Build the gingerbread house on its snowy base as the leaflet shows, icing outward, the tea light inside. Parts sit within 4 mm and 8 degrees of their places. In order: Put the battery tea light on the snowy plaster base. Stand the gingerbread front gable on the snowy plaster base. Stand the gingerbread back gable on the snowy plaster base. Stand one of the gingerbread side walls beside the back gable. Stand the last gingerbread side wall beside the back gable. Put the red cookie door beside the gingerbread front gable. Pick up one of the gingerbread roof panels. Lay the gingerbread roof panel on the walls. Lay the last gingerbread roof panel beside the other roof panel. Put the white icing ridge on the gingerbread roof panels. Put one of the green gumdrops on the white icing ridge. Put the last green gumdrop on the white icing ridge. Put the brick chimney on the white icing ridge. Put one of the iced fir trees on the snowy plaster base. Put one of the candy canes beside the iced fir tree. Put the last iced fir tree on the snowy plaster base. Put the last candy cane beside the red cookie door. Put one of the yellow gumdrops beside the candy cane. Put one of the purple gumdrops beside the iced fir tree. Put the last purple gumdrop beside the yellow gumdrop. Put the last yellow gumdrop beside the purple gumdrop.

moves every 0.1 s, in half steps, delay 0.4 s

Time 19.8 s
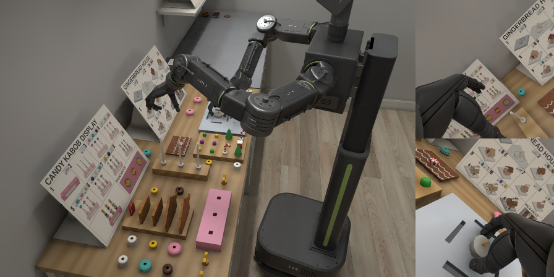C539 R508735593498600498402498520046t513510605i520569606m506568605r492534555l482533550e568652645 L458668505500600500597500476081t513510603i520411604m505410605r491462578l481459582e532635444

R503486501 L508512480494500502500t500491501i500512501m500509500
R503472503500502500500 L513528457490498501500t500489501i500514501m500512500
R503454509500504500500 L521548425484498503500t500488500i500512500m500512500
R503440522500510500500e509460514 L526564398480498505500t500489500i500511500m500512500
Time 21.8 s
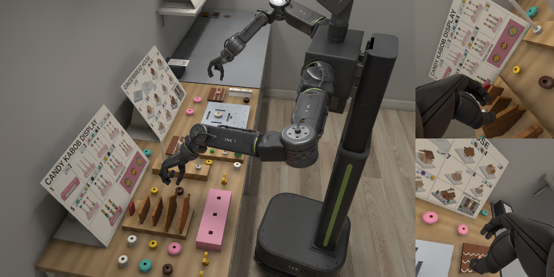C539 R506703626500600500422500563046t513510605i520569606m506568605r492534555l482533550e580631656 L467707454493594467598500480020t513476605i520444605m505444605r492466556l482467550e557649428

L501540485
L500544483
L500542483
L500540483
L500536487
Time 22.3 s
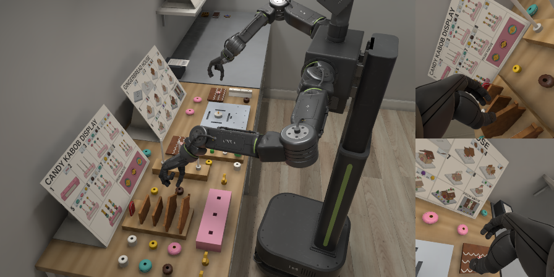C539 R506703626500600500422500563046t513510605i520569606m506568605r492534555l482533550e580631656 L467709453493594467598500480020t513477605i520444605m505444605r492466556l482467550e557649429

L501530489
L502518493
L503508497
hold
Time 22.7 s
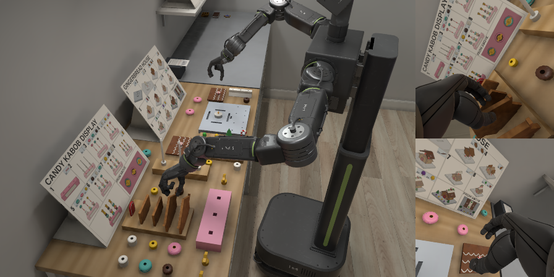C539 R506703626500600500422500563046t513510605i520569606m506568605r492534555l482533550e580631656 L466717450493594467598500480020t513477605i520444605m505444605r492466556l482467550e556649429

hold
Lt500498500i499500500m499500500
Lt501489499i498507500m498509500
hold
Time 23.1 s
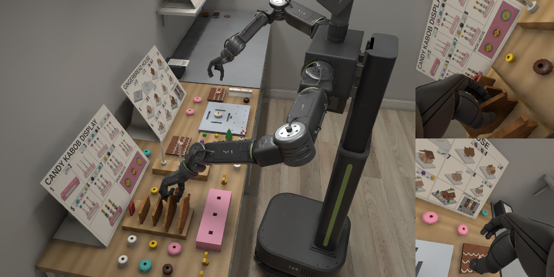C539 R506703626500600500422500563046t513510605i520569606m506568605r492534555l482533550e580631656 L466722448493594467598500480020t513477605i520444605m505444605r492466556l482467550e554649430

Li499508500
Lt500495500m500504500
Lt500493499i499505499m500505499
Lt500490498i499507498m500507498
Lt500487496m500508497
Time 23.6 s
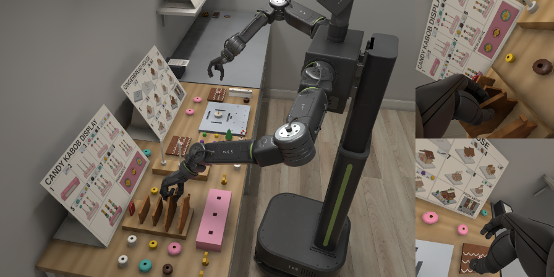C539 R506703626500600500422500563046t513510605i520569606m506568605r492534555l482533550e580631656 L466722449493594467598500480007t514469604i518449606m504450606r492466556l482467550e554649430

Lt500485494m500508495
Lt500482492
Lm501508495
hold
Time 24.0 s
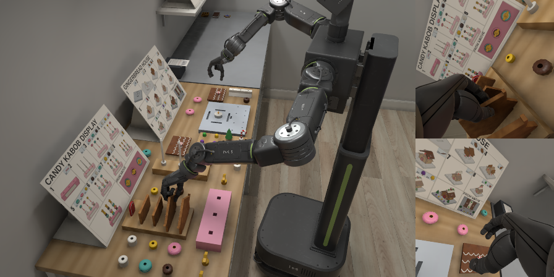C539 R507703626500600500422500563046t513510605i520569606m506568605r492534555l482533550e580631656 L466721449493594467598500480004t513469605i518452606m503452606r492466556l482467550e554649430

hold
Rt500505500i500495500m500495500 L503484501
Rt500511500i500489500 L503470501
Ri500494500m500495500 L503454501e515504495
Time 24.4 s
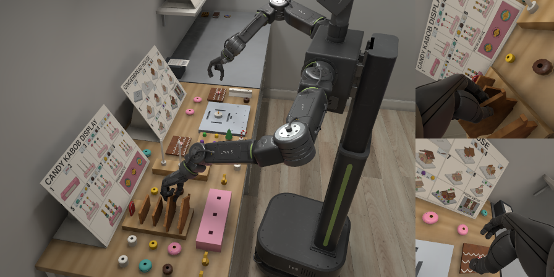C539 R506703626500600500422500563046t513510605i520569606m506568605r492534555l482533550e580631656 L466722449493594467598500480003t513467604i518451606m503452606r492466556l482467550e554649430

Rt500504500i500494500m500495500 L503444503498502501500e519506493
Rt500502500m500495500 L505424507498506501500e523508492
Rt500504499i500495499m500498499 L507404514498514501500
Rt500501500i500499500m500498500 L513382531499526503500
Ri500501500 L522370552499538503500
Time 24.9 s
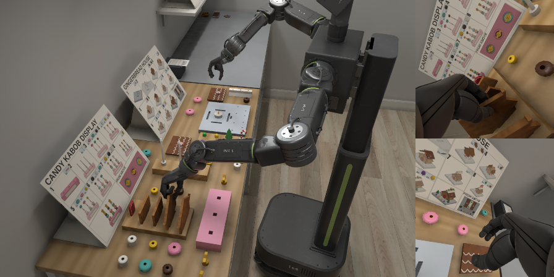C539 R506703626500600500422500563031t513518605i520560606m506563605r492534555l482533550e580632656 L466718448493594467598500480003t513467604i518451606m503452606r492466556l482467550e556649429

L534374579497552503500
L544388603497566503500e512506498
L550414620495576504500
L553436630496582506500
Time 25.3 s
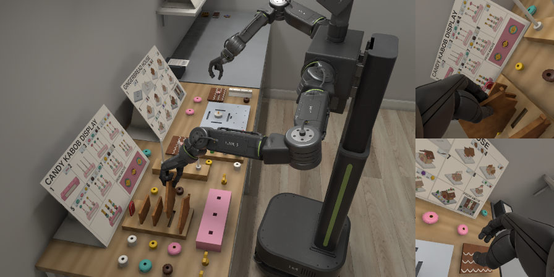C539 R506703626500600500422500563024t513522604i520556605m506559605r492534555l482533550e580632656 L467703451490594467596500473003t513467604i518451607m503452606r492466556l482467550e561650427

L555460635496586506500
L554474638498588505500
L554488638497588503500
L553498636497588503500
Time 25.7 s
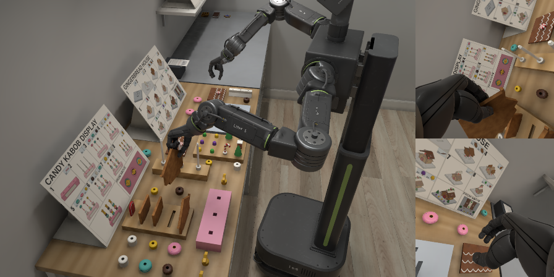C539 R507703626500600500422500563025t513521605i520558606m506558605r492534555l482533550e580631656 L473684466477593470581501441003t513467604i518451607m503452606r492466556l482467550e564651426

L553508636499586504500
L553512636502586506500
L553518636504586505500
L553524636504588505500
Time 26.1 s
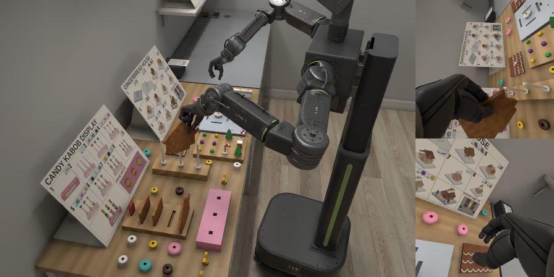C539 R507703626500600500422500563025t513521605i520558606m506558605r492534555l482533550e580631656 L481678490462591483542501409003t513466604i518450607m503452606r492466556l482467550e561649427

L551530637506588504500
L551534635506588504500
L548536632504584505500e395476583
L547538623504578505500e399478592
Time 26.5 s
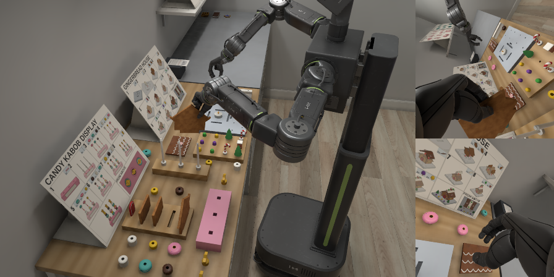C539 R506703626500600500422500563025t513521605i520558606m506558605r492534555l482533550e580631656 L490680513456590504492501400003t513466604i518450607m503452606r492466556l482467550e551645431

L539532601503564503500
R503496497500498500500 L531526576503548503500
R502490480500488500500 L519514544503528501500
R498480458498476501500
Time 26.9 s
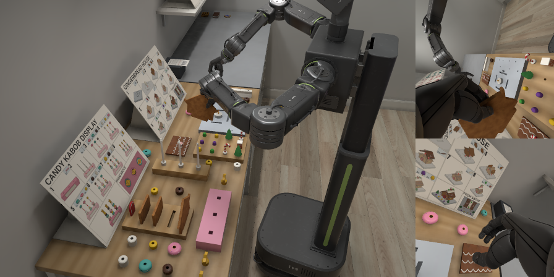C539 R506703626500600500422500563025t513521605i520558606m506558605r492534555l482533550e580631656 L498685536461588528444502417003t513466604i518450607m503452606r492466556l482467550e535642442

R493466424496456501500
R490452398496440499500e485476482
R485444378496426499500e481470475
R486440367494420500500e474470467
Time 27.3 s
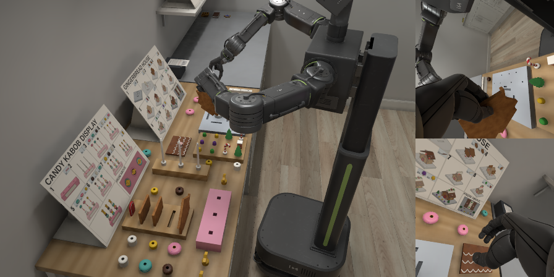C539 R506703625500600500421500561025t513521605i520558606m506558605r492534555l482533550e580631656 L503690551471587540421501439003t513466604i518450607m503452606r492466556l482467550e523640454

R485438364494416500500
R484436362492416501500
R484436362492416501500
R485438364492416501500
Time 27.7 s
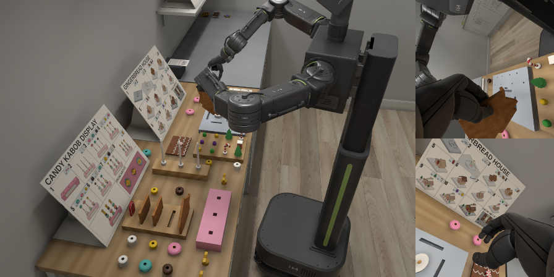C539 R504696610501600498406501534025t513520605i520558606m506558605r492534555l482533550e578628653 L504690552471587541420501440003t513466604i518450607m503452606r492466556l482467550e523640454

R486440367492418501500
R487442376494424500500e451514439
R490452398494438500500e457516443
R493464424494454502500
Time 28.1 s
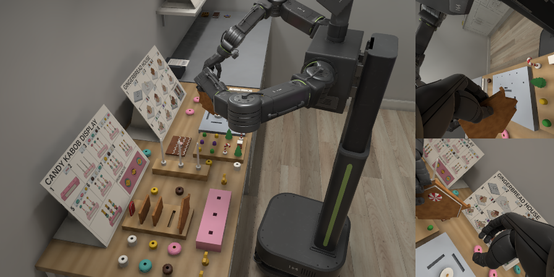C539 R501686586503600496401502486025t513520605i520558606m506558605r492534555l482533550e573624647 L504690552471587541420502440003t513466604i518450607m503452606r492466556l482467550e523640454

R498480458496474501500
R502490482
R503496497498496501500
R504498501
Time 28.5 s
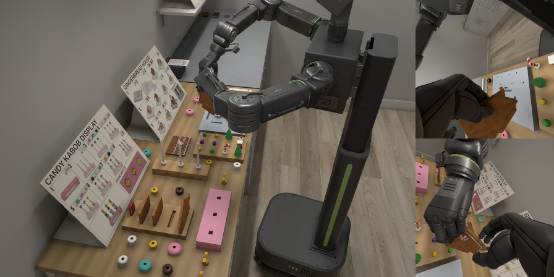C539 R498676565506600495417502444025t513520605i520558606m506558605r492534555l482533550e565626637 L504690552471587541420502440003t513466604i518450607m503452606r492466556l482467550e523640454

hold
hold
hold
R503514503498494501500t500504499i500497499m500498499
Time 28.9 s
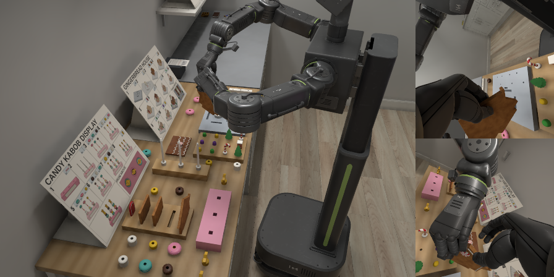C539 R497673559506600494424500434025t513521605i520558606m506558605r492534555l482533550e562627634 L504690552471587541420502440003t513466604i518450607m503452606r492466556l482467550e523640454

R506528504496488501500t501509498i499494499m500496499r500500499l500500499
R505540502496488499500t500503499i500498499m500499499r500501500l501500500
R506542500497492499500t500507498i499496499m500497499r500500499l501500499
R506540498t499496501i500502501m500500501r500500501l500500501
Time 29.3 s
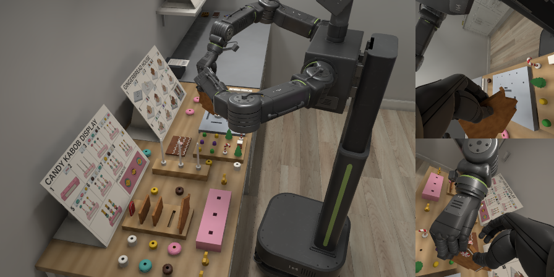C539 R497674559506600493425500434025t513521605i520558606m506558605r492534555l482533550e562627634 L504690552471587541420502440003t513466604i518450607m503452606r492466556l482467550e523640454

R506534498i500502501
R506522500m500501501
hold
hold
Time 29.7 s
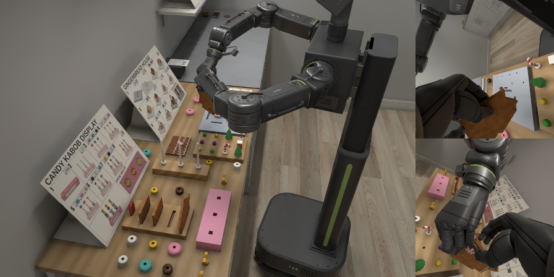C539 R498680559506599492429499430014t513528603i519553604m506555604r492534555l482533549e562632635 L504690552471587541420502440003t513466604i518450607m503452606r492466556l482467550e523640454

hold
hold
Rt502512500i498493500m498491500
hold
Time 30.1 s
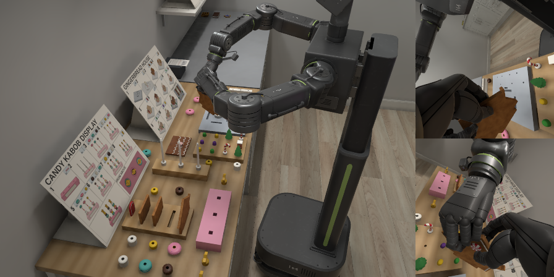C539 R498684559507599492429499429020t512523604i520556605m506556605r492534556l482533550e561635635 L504690552471587541420502440003t513466604i518450607m503452606r492466556l482467550e523640454

Ri499492500
hold
Rt500507498i500496499m500495498
Rt500510496i499494498m500493497
Rt500513495m500492496
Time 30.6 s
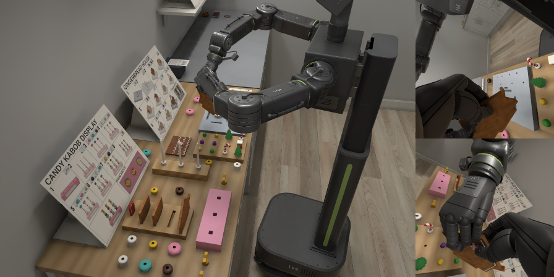C539 R498684559507599492429499429006t514531605i518550606m504549606r492534556l482533550e561635635 L504690552471587541420502440003t513466604i518450607m503452606r492466556l482467550e523640454

Rt500515494m500491496
Rt501517492m501491495
Rt501519492m501490495
hold
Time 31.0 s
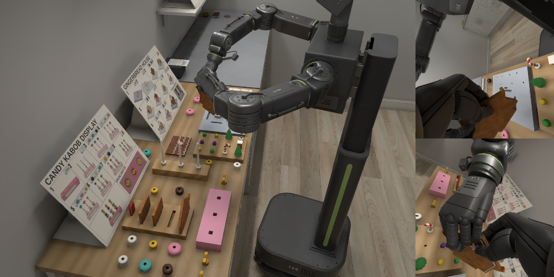C539 R498684559507599492429499429004t513532605i518548606m503548606r492534556l482533550e561635635 L504690552471587541420502440003t513466604i518450607m503452606r492466556l482467550e523640454

hold
L503500501t499499500i500504499m500501500
Lt500499500i500500501m500501500
Lt500500499i500499500m500499500
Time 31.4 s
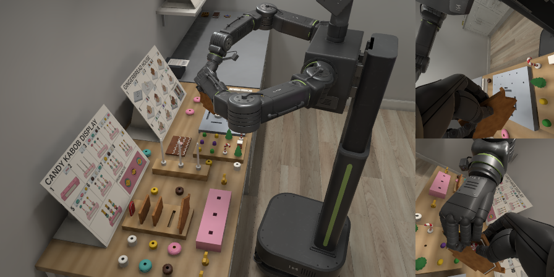C539 R498684559507599492429499429003t513533604i518549606m503548606r492534556l482533550e561635635 L504690552471587541420502440003t513467604i518450607m503452606r492466556l482467550e523640454

Lt500500499i500498499m500498499
Lt500501500i499496500m500497500
Lt500502500i499493500m499497500
Lt500508500i500492499m500492500
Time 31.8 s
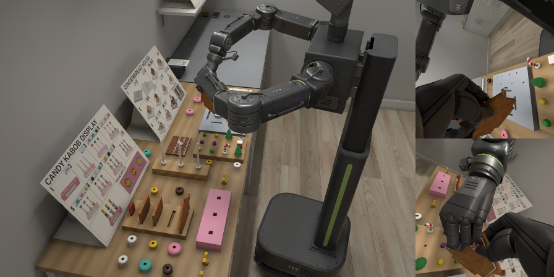C539 R498684559507599492429499429003t513533604i517550606m502548606r492534556l482533550e561635635 L504690552471587541420502440006t513469605i518450607m503451606r492466556l482467550e523640454

Lt500509499i502495498m502494499
Lt500507500i502498499m502496500
Lt500503500i502500499m502499500
hold
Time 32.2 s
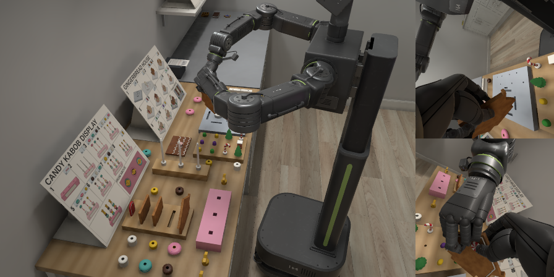C539 R498684559507599492429499429002t514534604i517550606m502548606r492534556l482533550e561635635 L504690552471587541420502440013t513471605i517445607m502448606r492466556l482467550e523640454

Lm501500500
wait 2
L507488495
L509478490
L514466487
L516464484
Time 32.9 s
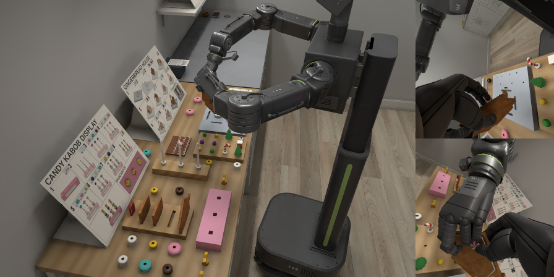C539 R498684559506599492429499429002t514534604i517550606m502547606r492534556l482533550e561635635 L504690552471587541420502440024t513479604i520442605m505443605r492466556l482467550e523640454

L514462478499496498500
L508464468499488496500
L495476442499472490500
L478490417499454484500
